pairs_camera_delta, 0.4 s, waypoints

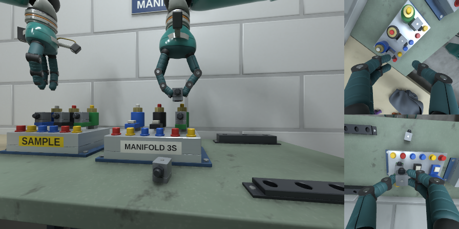R 14 -59 283, 0 100 -1, -100 0 1, 19, tips 0 -18 145, 12 18 146, -12 18 146. L -357 -90 318, 0 100 1, 55 1 -83, 45, tips 0 31 145, 12 -31 147, -12 -31 146. Base. Head 6 0. Camera 105, 0 -100 0

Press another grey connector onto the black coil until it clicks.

R: position x=-52 y=+21 z=+5 rotation rx=+0.3 ry=+6.0 rz=+0.3 grip=-14 thumb thumb_x=+0 thumb_y=+23 thumb_z=-11 index index_x=+0 index_y=-19 index_z=-8 middle middle_x=+0 middle_y=-19 middle_z=-8 | L: position x=+0 y=+0 z=+0 grip=-1 thumb thumb_x=+0 thumb_y=+1 thumb_z=+0 index index_x=+0 index_y=+1 index_z=+0 middle middle_x=+0 middle_y=+1 middle_z=+0 | base forward=+0 left=+0 turn_left=+0.0 | head pan=+0.0 tilt=-0.1
